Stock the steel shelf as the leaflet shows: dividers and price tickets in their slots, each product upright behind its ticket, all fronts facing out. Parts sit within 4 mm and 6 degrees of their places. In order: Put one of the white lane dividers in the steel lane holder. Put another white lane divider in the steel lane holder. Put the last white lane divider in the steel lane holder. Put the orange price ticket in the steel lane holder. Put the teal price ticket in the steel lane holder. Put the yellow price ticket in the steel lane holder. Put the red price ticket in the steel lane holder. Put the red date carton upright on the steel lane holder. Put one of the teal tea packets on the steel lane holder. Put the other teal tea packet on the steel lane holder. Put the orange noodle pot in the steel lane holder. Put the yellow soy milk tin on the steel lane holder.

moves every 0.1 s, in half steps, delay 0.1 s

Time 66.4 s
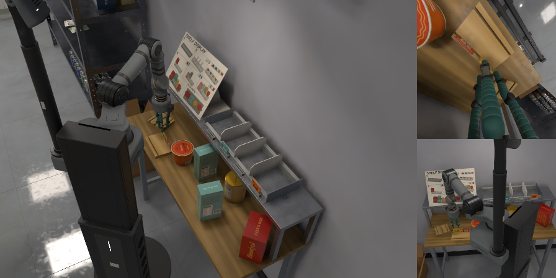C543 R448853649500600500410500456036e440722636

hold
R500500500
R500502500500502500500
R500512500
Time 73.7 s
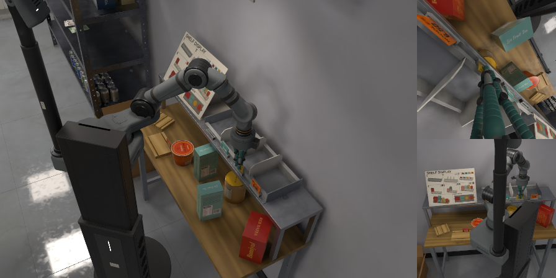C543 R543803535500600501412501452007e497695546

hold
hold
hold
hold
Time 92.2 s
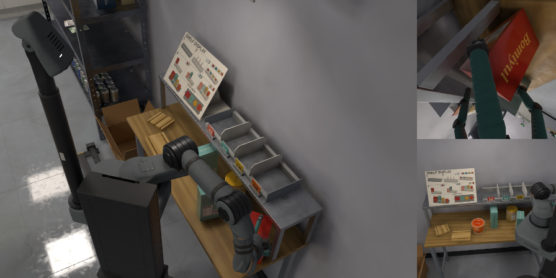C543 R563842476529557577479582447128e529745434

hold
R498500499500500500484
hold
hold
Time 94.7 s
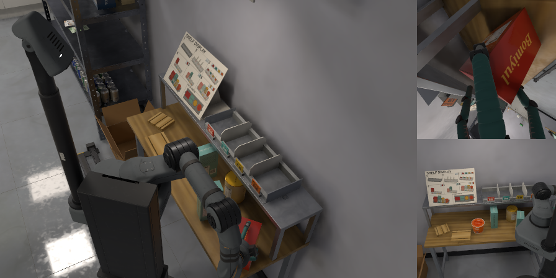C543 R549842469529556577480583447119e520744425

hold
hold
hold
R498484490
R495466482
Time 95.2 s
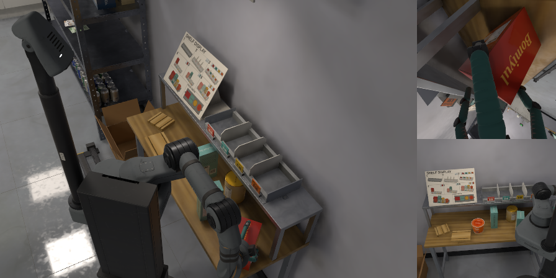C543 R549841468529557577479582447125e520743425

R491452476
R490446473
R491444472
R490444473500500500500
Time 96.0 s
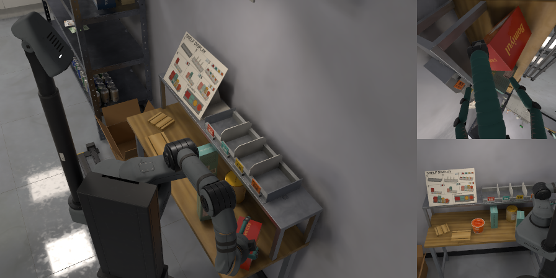C543 R545820458528565571477576440125e514717430

R506472520467498514500
R507482528467498514500
R509494528467500514500
R512504527467500514500
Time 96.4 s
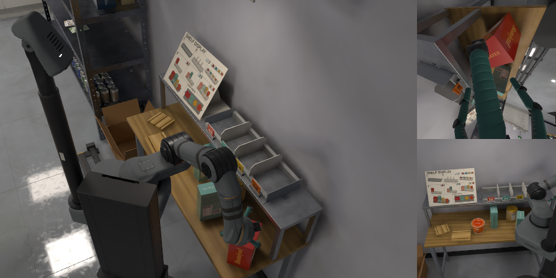C543 R547815464519585550469553421128e515702451

R511514525467498514500
R510520522466498513500
R510526520466500513500
R508532517466500513500
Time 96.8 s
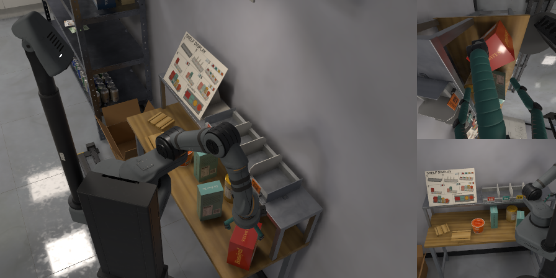C543 R549818468511595530466532412128e519698468

R508538512466498513500
R508540510468500512500
R506536507474500508500
R503526503482500505500
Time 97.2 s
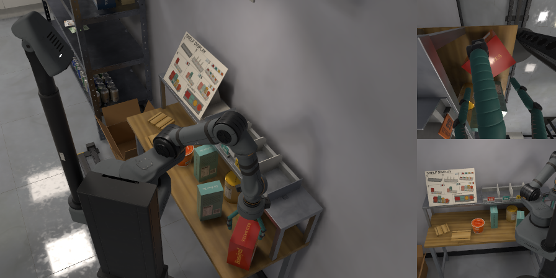C543 R550826471502600506464507407128e527701479

R501514503490500502500e517508515
Re513500501
R499500497
hold
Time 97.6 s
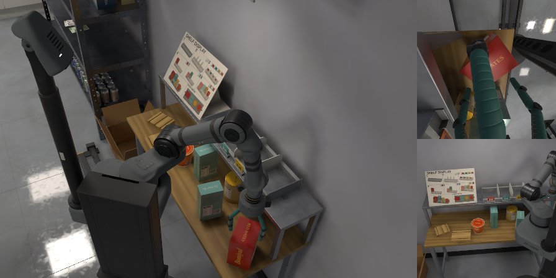C543 R551829471501600500464500407128e529701480

R498502499
R497514501501502503500
R498528499
R498542499
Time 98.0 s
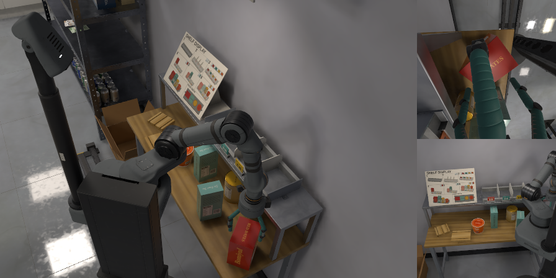C543 R550831471500600500464500407128e531704479

R500548500
R500544500
R500536500500500500500
R500520500
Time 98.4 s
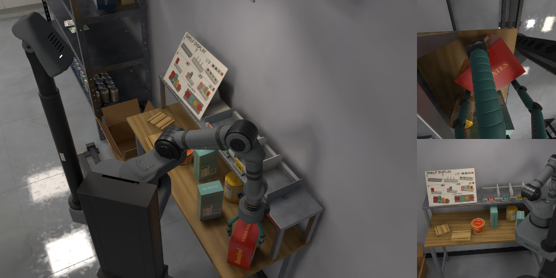C543 R550841471499600501464500407128e535712478

R500506500
hold
R499500502500500500485
R500500500
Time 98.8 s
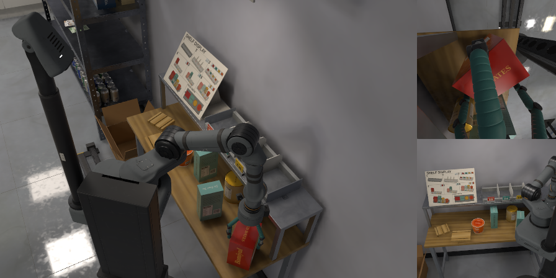C543 R550843471499600501463500407128e535713478

R500500500
hold
hold
hold
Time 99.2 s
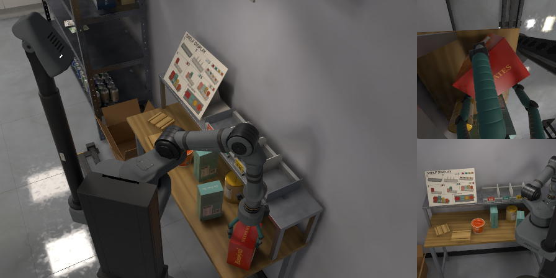C543 R550843471499600501463500407117e535713478

hold
hold
R497482501
R492460503
R480434510
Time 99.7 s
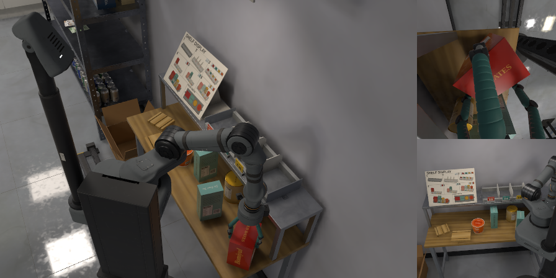C543 R550839472499600501463500407116e533709478

R468414521500496500500
R465406528500488500500
R467406533500480500500
R473408538499474502500
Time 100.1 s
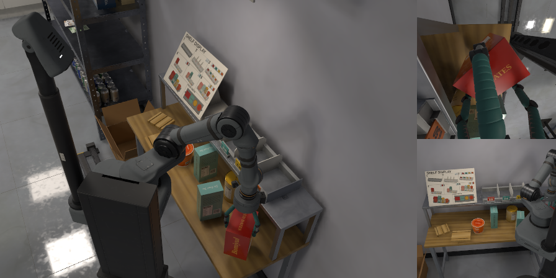C543 R543822476500600501469501405116e520692486

R478408543499470502500
R482410549500468500500
R483412556500470500500
R480418563500472500500
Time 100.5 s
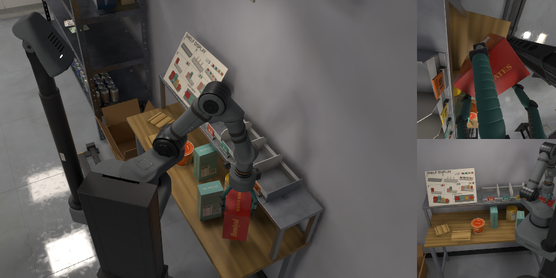C543 R538802486500600500491500400116e504679497

R473426569500476500500
R459444574500484500500
R445464576
R435486574
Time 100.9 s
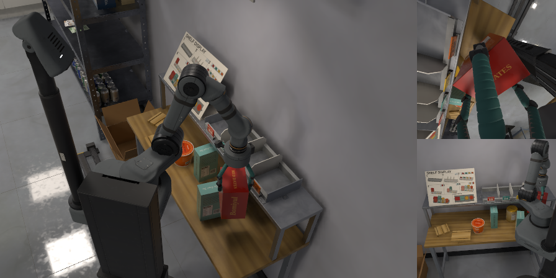C543 R531788501500600500506500400116e487673507

R431498568
R446498550
R463494533
R482496516e485500513
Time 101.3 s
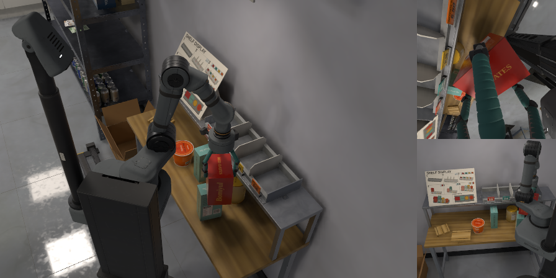C543 R518788515501600500506500400116e476672512

Re498502508
hold
hold
B501501500
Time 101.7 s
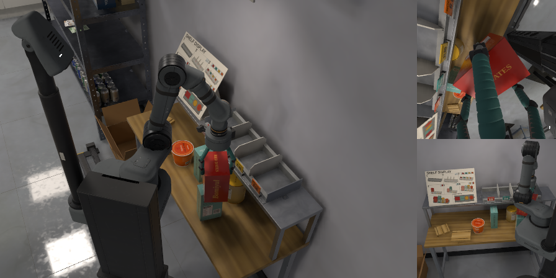C543 R517788516500600500506500400116e476672513

B507507500
B517516500
B526523500
B526523500
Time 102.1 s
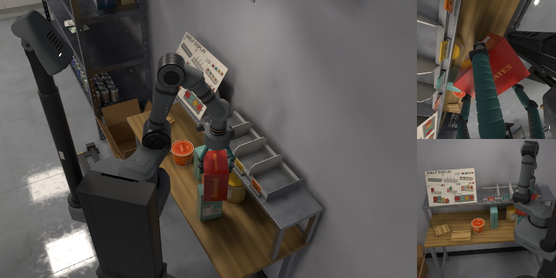C543 R514787520499600501506501400116e472672521

B518516500
hold
hold
hold
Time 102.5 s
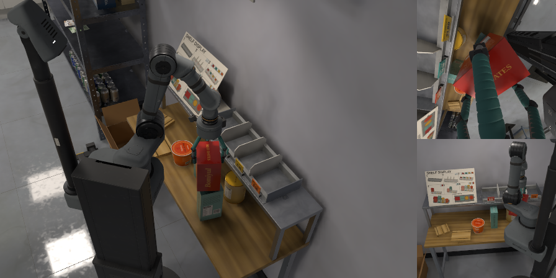C543 R509788530500600499506499400116e468672527

hold
hold
hold
hold
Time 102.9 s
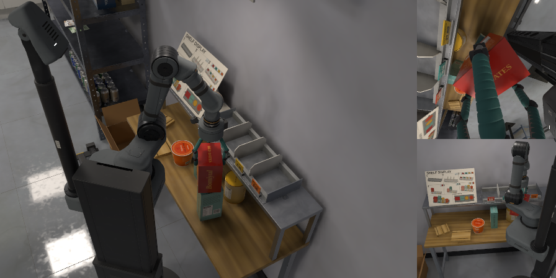C543 R509788529500600500506500400116e469672526

R502496496
hold
hold
R500486515
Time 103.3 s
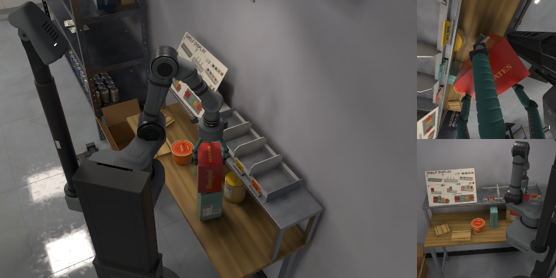C543 R510787529500600500506500400116e469672526

R504472530
R504456548
R502444563500498500500
R498434572501492498500
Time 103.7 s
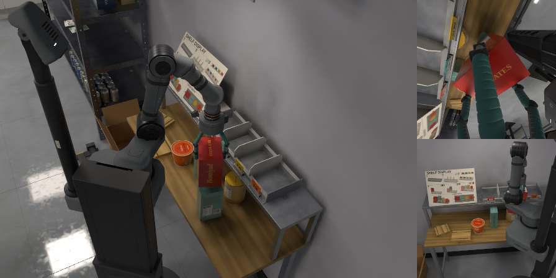C543 R510779538499600499506499400116e464671529

R497428573501486498500
R496428571503478499500
R499428570503474499500
R505432571503472499500
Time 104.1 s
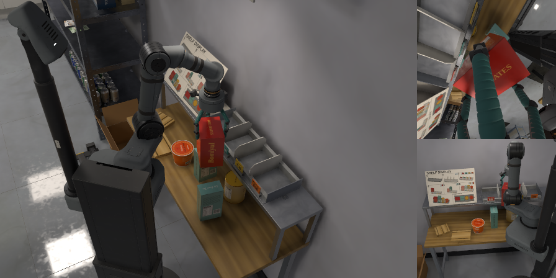C543 R510765552500600499519499402116e459671531

R511436576502470501500
R522450581502470501500
R533464586501474498500
R541478587501480498500
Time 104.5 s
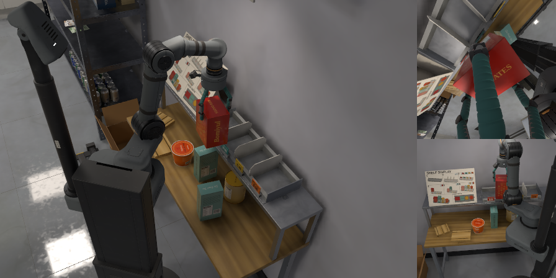C543 R513752569500600499540499408116e467673538

R545488589503486499500
R548496588
R551500585503498497500
R551504581
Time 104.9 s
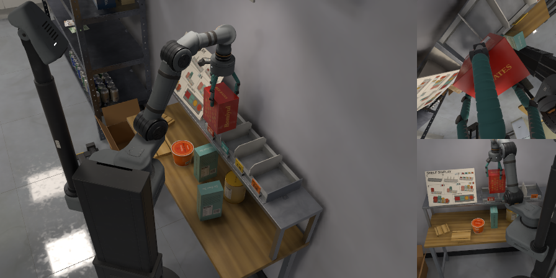C543 R524750591500600498548499412116e482682552

R548508577
R537512559
R524514538
R513506515
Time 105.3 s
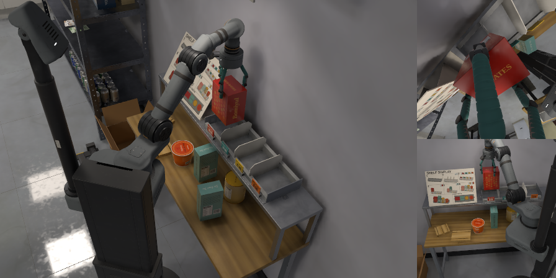C543 R532754604500600499548499412116e493694563

R504498502
hold
hold
hold
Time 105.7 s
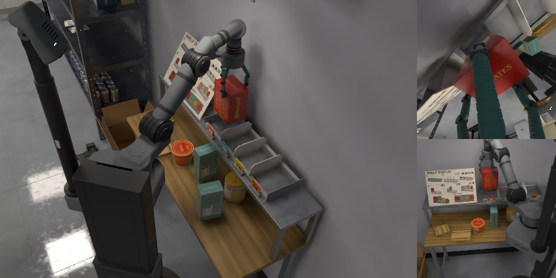C543 R533754605501600500548500412116e494694563

hold
hold
hold
hold
R499510497502500501500
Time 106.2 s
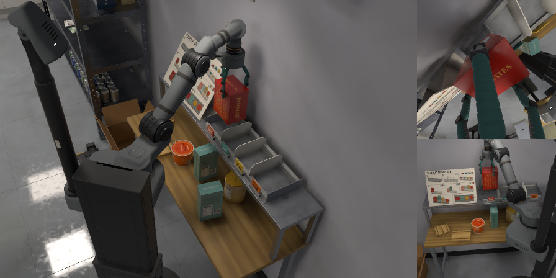C543 R533754605501600500548500412116e494694563

R498526499503502503500
R496546498
R498560499
R498564499
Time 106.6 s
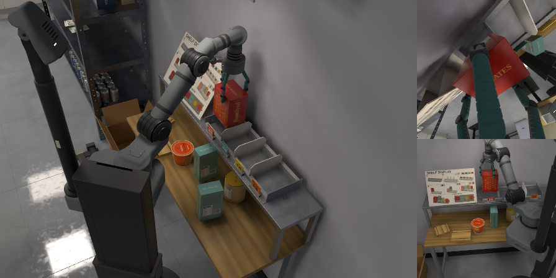C543 R533764605499600502547502412116e492693562

R498562499
R498552499
R499540497
R499520497
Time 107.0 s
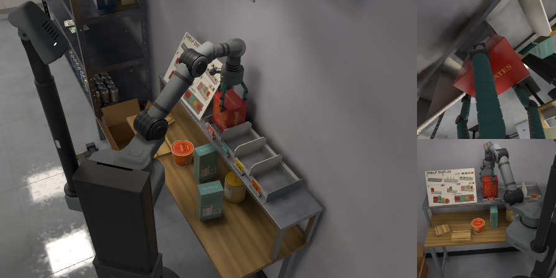C543 R533777605499600501547502412116e491695564

hold
hold
hold
hold
hold
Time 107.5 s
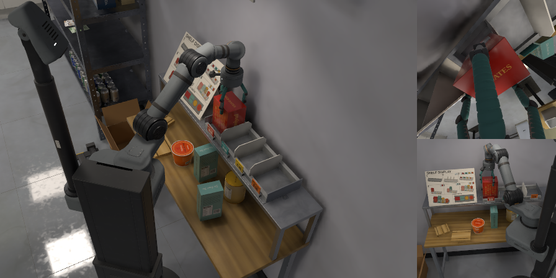C543 R533777605499600501547501412116e491695564

R500502500
R500506500
R500506500
R501508498500500500510
R499506497500500500508
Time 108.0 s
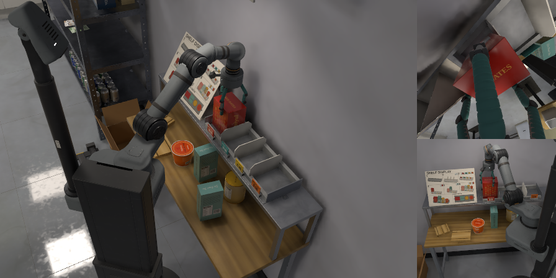C543 R533779605499600501547501412116e492696564

hold
hold
hold
hold
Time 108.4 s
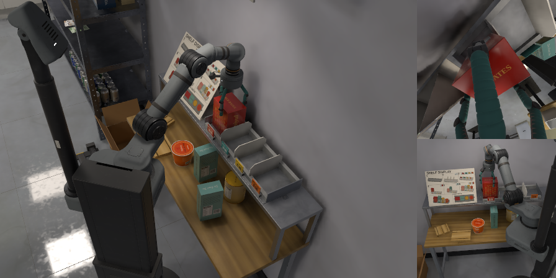C543 R533779605499600501547501412124e491696564

hold
R500480500
R500458500
R501444498500502500500
R495440497502506501500
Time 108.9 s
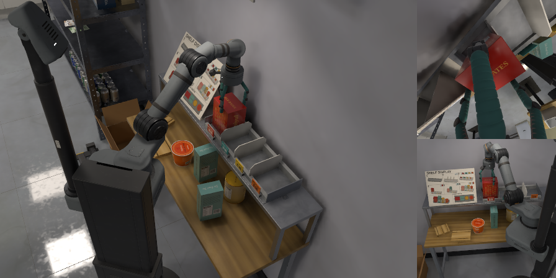C543 R533772605499600501547502412124e491694563

R484442492507518503500
R468446488511528505492
R452456485513532506500
R443468485513534506500
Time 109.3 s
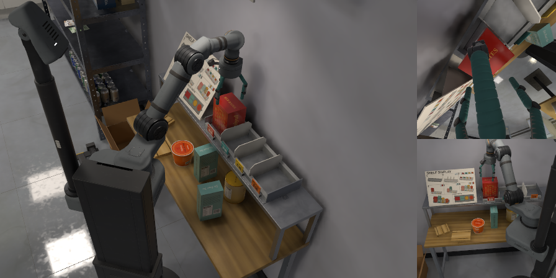C543 R525759602497599511526511404116e484686556

R442484487512534508500
R444496487511534509500
R450508488511534509500e444480474
R455516488511534509500
